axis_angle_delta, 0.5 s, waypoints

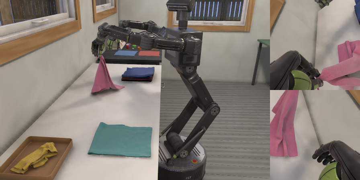R 456 -396 1086, 4 -4 -100, 88 47 1, 56, tips 15 12 125, 22 83 126, 4 82 125, -13 83 122, -28 85 109. L 622 -54 1121, 17 3 -99, -14 99 0, 0, tips 18 -39 125, 21 -54 127, 4 -48 125, -13 -47 122, -28 -49 110. Base. Camera 784 1616 1534, -23 -90 -38, -97 25 0

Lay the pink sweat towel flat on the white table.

right position: 0.0 0.3 0.1; gripper: 5.6; thumb: 0.0 0.0 0.0; index: 0.0 0.0 0.0; middle: 0.0 0.0 0.0; ring: 0.0 -0.1 0.1; little: 0.0 0.0 0.0
left position: 0.0 0.3 0.0; rotation: -1.00 0.07 -0.04 0.1; gripper: 0.1; thumb: 0.2 -3.9 -2.1; index: -0.3 2.4 -1.2; middle: 0.2 1.1 -0.6; ring: 0.0 0.0 0.0; little: 0.0 -0.1 0.0
base: 1.9 7.8 -3.5
